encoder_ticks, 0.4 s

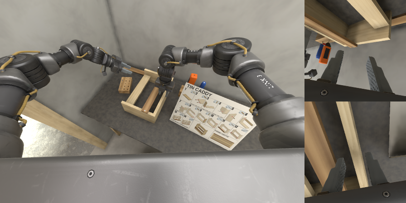R joints 83 8 -107 74 -71 -2 4, 555 -92 153, 0 0 -100, -45 -89 0, 36. L joints 79 29 -94 61 -39 28 55, 689 131 248, 17 -74 -65, 97 24 -1, 42. Torso joints 864. Base. Camera 118 -3 765, 53 -2 -85, -3 -100 0
2996,2138,828,2893,1243,2030,2090,36,2943,2373,981,2746,1606,2372,2675,42,864,0,0,2048

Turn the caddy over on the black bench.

2988,2137,826,2890,1249,2025,2087,36,2943,2373,981,2746,1606,2371,2675,42,864,0,0,2048
